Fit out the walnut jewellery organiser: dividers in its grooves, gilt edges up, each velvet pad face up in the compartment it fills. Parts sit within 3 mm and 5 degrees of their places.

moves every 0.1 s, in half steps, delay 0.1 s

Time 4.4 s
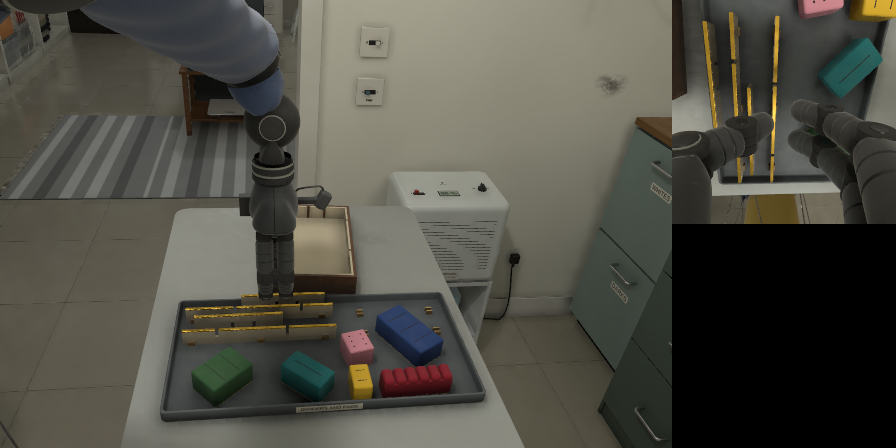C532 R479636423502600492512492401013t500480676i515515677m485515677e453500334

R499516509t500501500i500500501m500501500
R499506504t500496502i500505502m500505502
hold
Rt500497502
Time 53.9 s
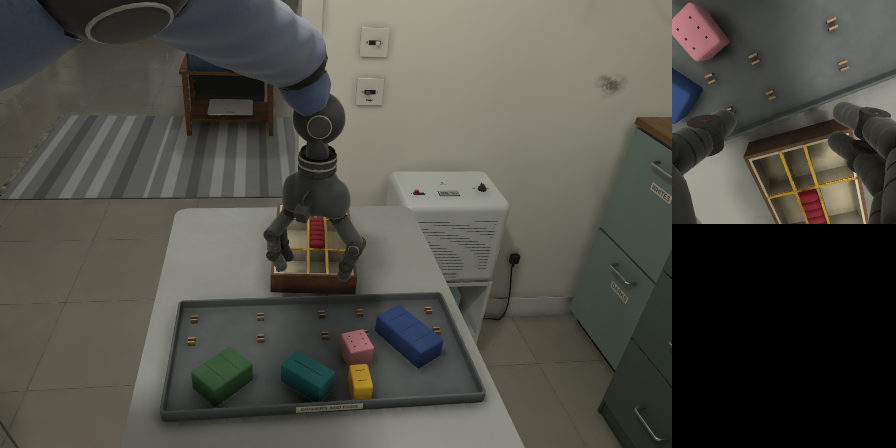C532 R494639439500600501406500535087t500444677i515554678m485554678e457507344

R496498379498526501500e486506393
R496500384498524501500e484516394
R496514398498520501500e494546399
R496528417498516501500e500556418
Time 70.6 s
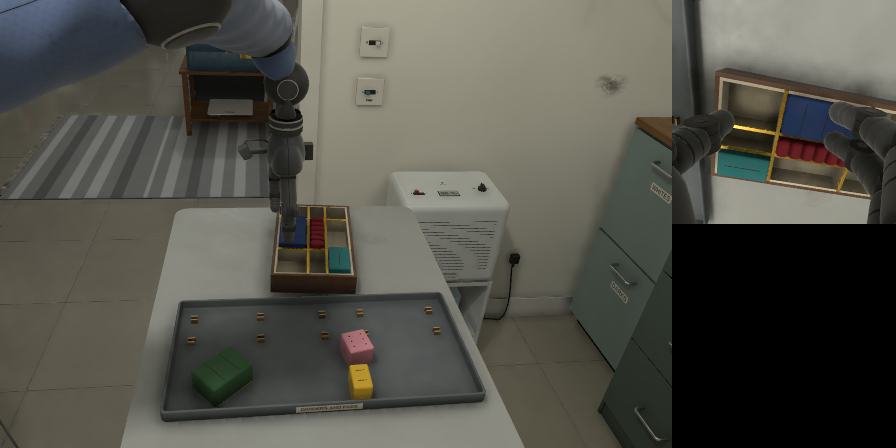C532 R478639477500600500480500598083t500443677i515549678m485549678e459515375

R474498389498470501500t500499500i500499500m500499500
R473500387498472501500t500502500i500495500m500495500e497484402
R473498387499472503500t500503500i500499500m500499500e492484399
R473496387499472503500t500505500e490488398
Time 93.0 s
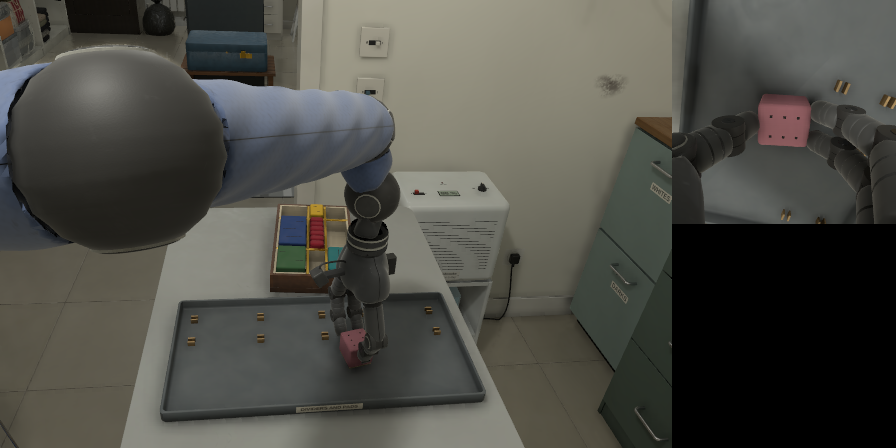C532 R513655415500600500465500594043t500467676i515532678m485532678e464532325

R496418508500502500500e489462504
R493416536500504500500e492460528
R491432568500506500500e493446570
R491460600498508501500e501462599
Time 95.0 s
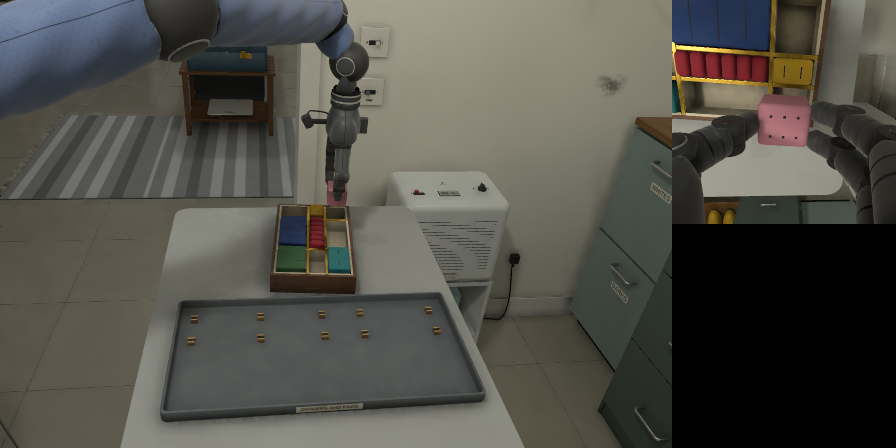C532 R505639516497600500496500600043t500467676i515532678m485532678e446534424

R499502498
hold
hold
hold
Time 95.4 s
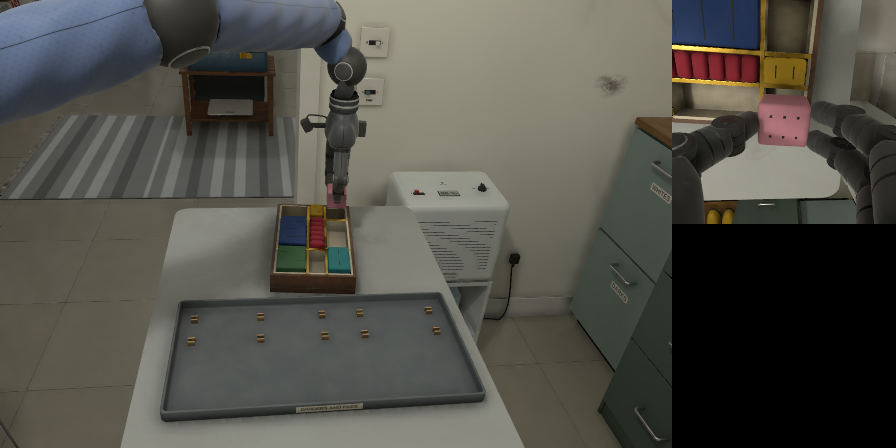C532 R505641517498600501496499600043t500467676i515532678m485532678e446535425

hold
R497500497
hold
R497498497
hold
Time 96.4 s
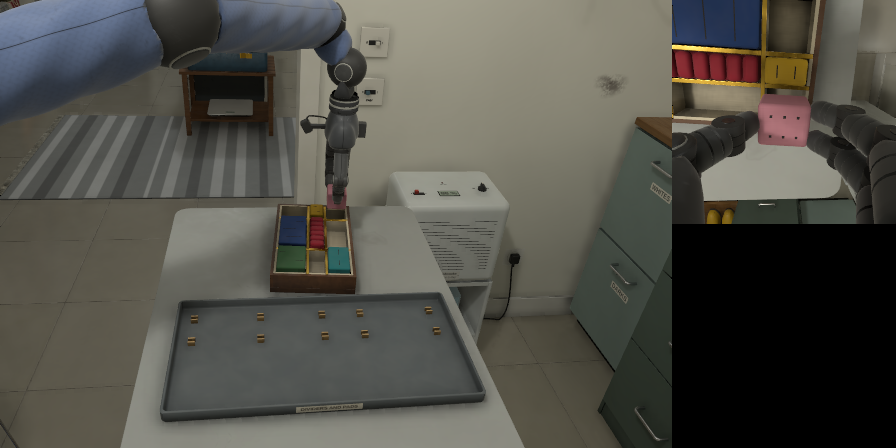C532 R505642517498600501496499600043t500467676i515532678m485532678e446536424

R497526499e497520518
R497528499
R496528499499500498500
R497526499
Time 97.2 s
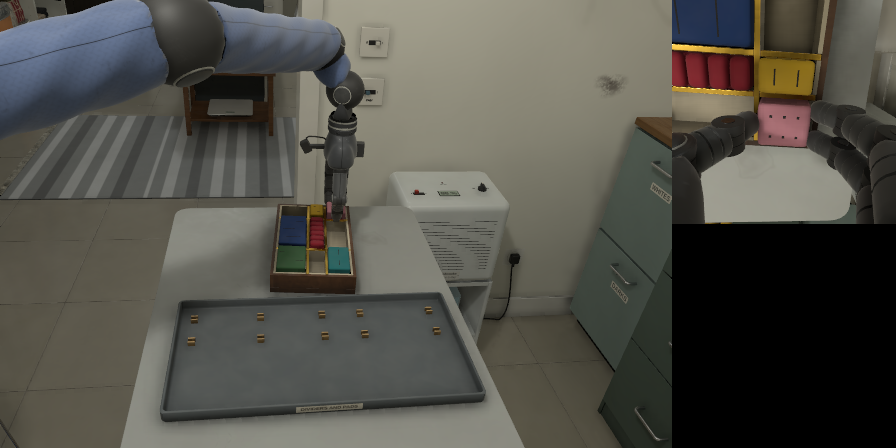C532 R505653517499600500496500600044t500466676i515533678m485532678e447541425

Rt500497500i500503500m500504500
Rt500496500i500504500m500505500
Rt500497500
hold
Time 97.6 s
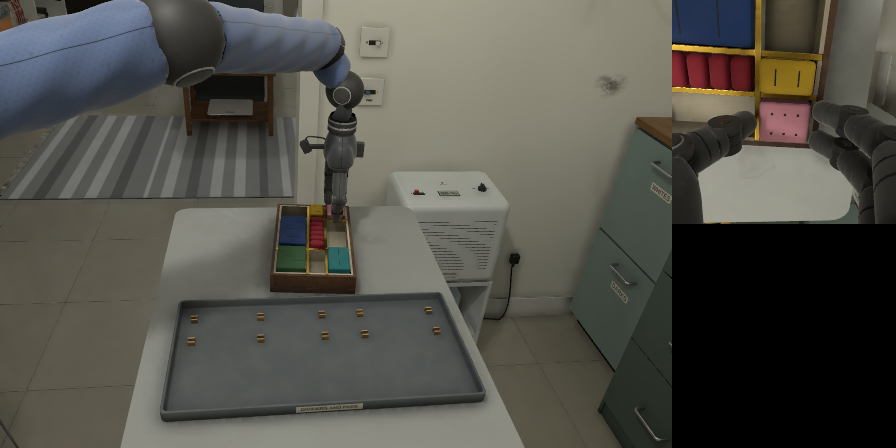C532 R505653517499600500496500600051t500462676i515536678m485536678e447541425

hold
Ri500501500
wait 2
R498486501
R496472499
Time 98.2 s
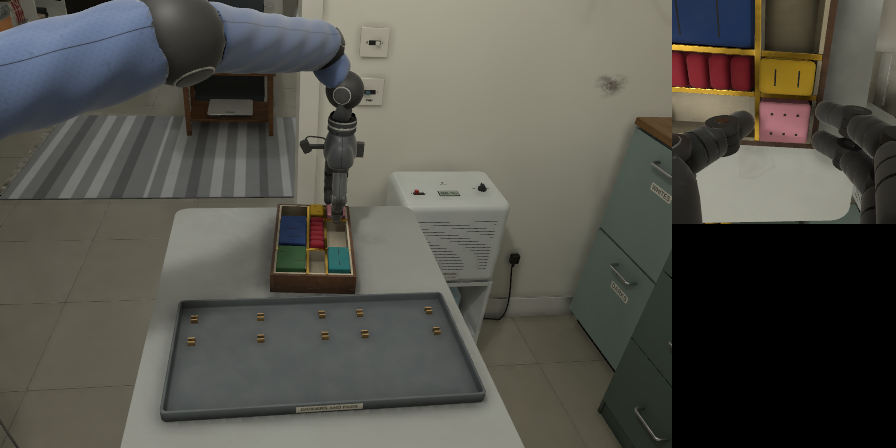C532 R505653517499600500496500600054t500461676i515538678m485538678e447541425

R492448496501502497500
R489434491505502496500t500495500i500504500m500504500
R482434483510500491500t500487500i500513500m500513500
R474444473514500485500t500480500i500520500m500520500
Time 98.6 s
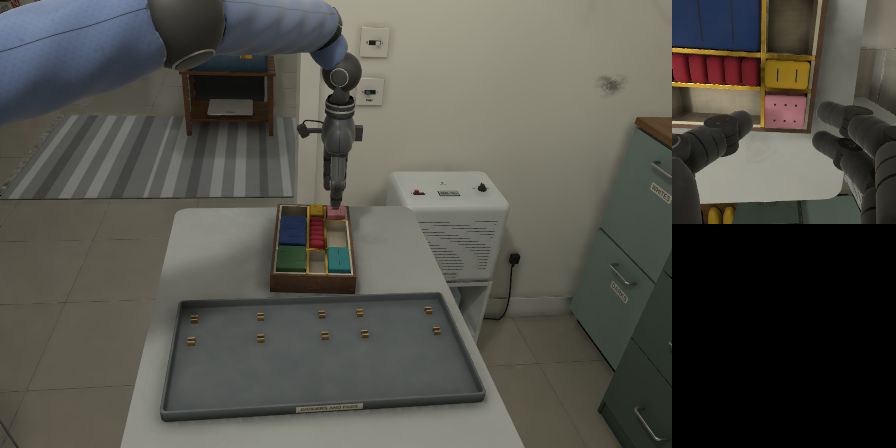C532 R504641516501600503497497600059t500458676i515540678m485540678e448534420

R469448468517500482500t500475500i500525500m500525500e535450390
R463454466520500479500t500474500i500526500m500526500e533456382
R457458464524500475500t500474500i500522500m500527500e532468374
R453460459525500475500t500476500i500521501m500520501e527474371
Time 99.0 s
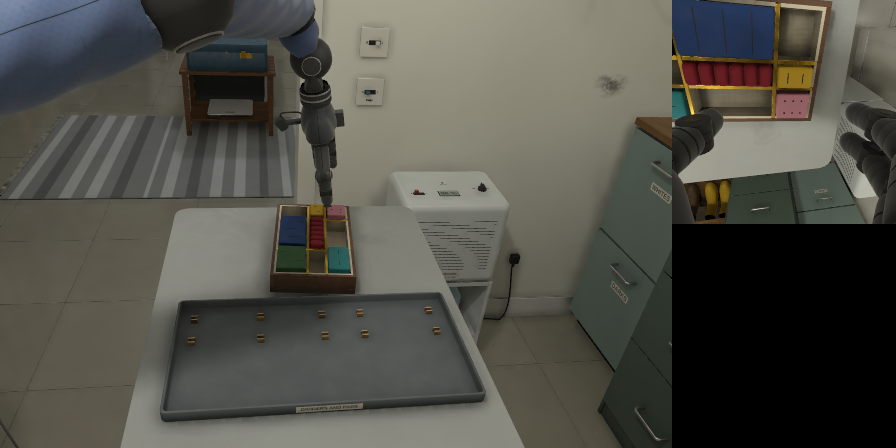C532 R497631509517597516496485599120t500428677i515570679m485570679e456522396

R447458454529498472500t500486500i500513500e519474372
R441454450531498467500t500494500i500510499m500508499
R436450445534500463500t500498500
R435450443536500463500
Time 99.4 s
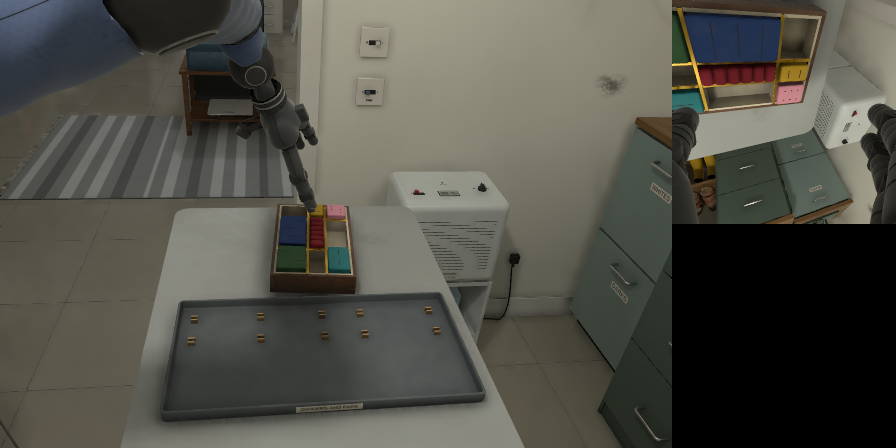C532 R487621499539585537489465593152t500409677i515588679m485589679e460515368

R439452448533500466500e501494407
R448460456528500470500e499496433
R463474470520500477500e501504458
R477484482512500486500e502508474
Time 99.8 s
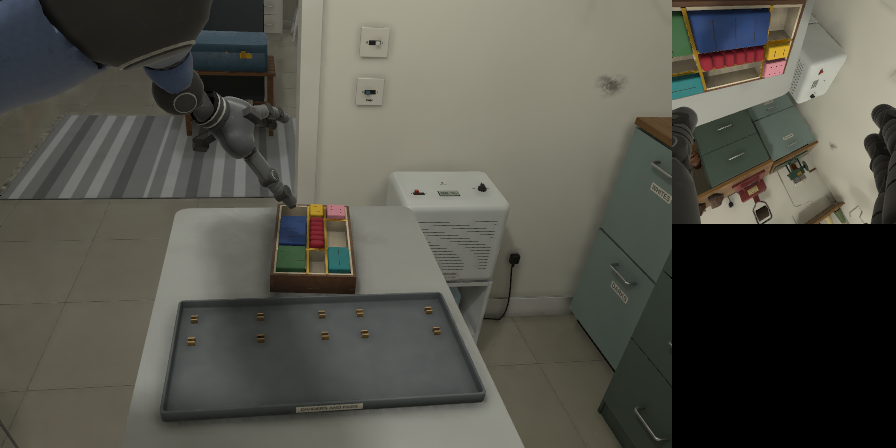C532 R475611488557562554479447582152t500408677i515590678m485590678e460512349

R487492494
R494496500501500497500
hold
R498498501
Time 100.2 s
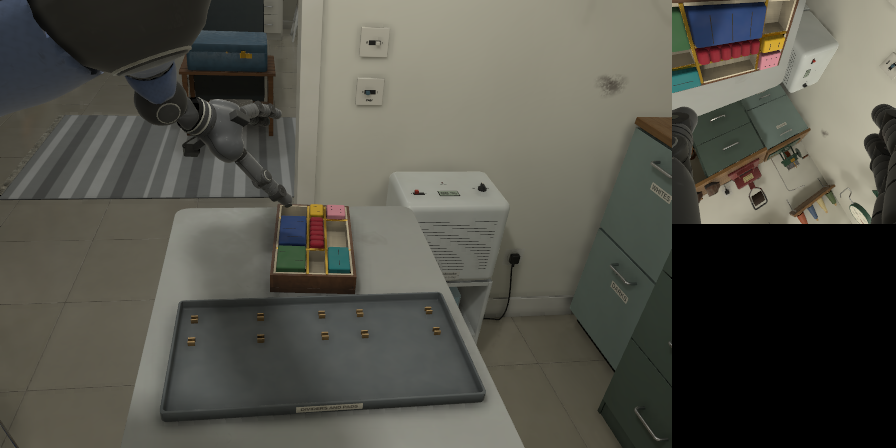C532 R473610487559557556477445580152t500408677i515590678m485590678e460512346

hold
hold
R497498503
R497498505
hold
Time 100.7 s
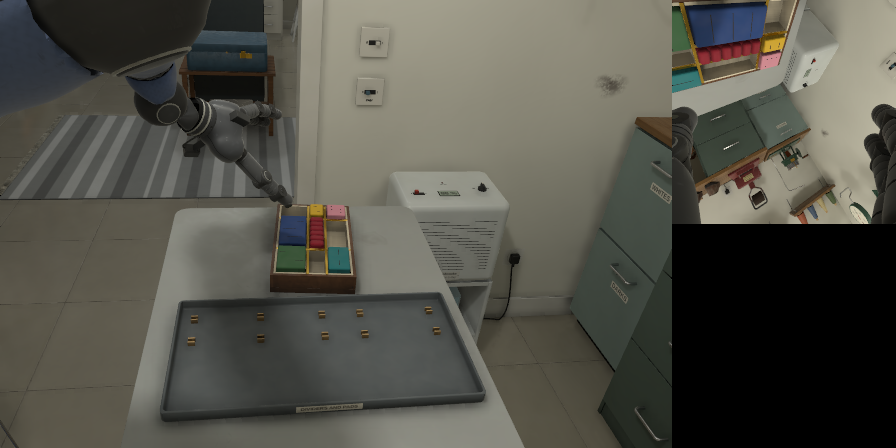C532 R473610487559557556477445580152t500408677i515590678m485590678e460513346

hold
hold
hold
hold
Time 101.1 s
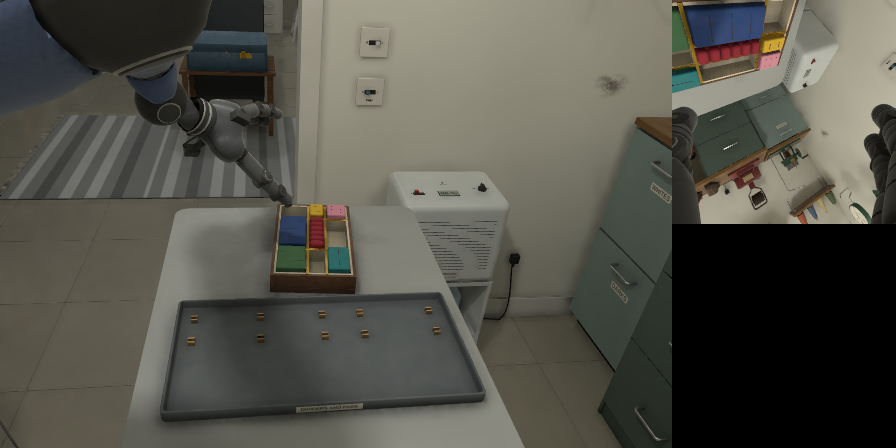C532 R473610487559557556477445580152t500408677i515590678m485590678e460513346

hold
hold
hold
hold
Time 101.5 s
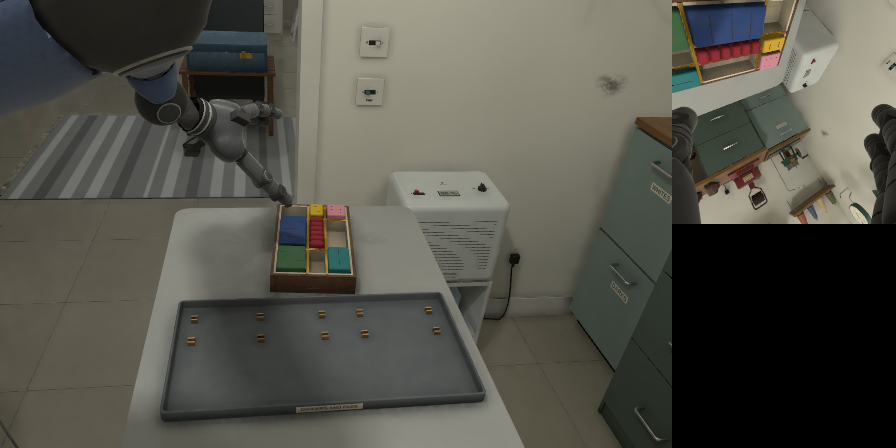C532 R473610487559557556477445580152t500408677i515590678m485590678e460513346

done
